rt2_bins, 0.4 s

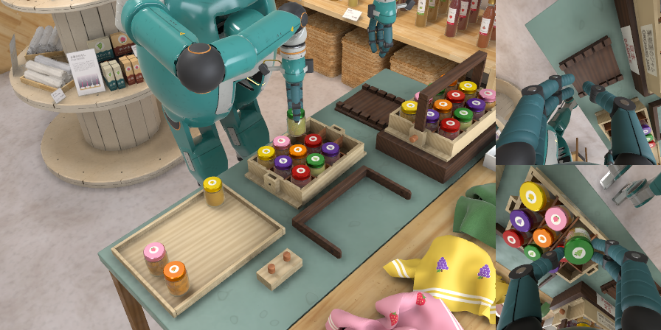R 337 -27 926, 11 -8 -99, -73 67 -14, 38, tips 0 -28 145, 12 27 146, -12 26 147. L 340 296 961, -1 0 -100, 87 -50 -1, 12, tips 0 15 146, 12 -14 147, -12 -14 146. Base. Camera 1131 -807 1711, -60 46 -65, 66 74 -8

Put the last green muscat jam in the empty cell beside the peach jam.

0 127 128 114 128 128 128 208 128 128 128 128 128 128 128 128 128 128 128 128 128 128 128 231 128 128 128 128 128 128 128 128 128 128 128 128
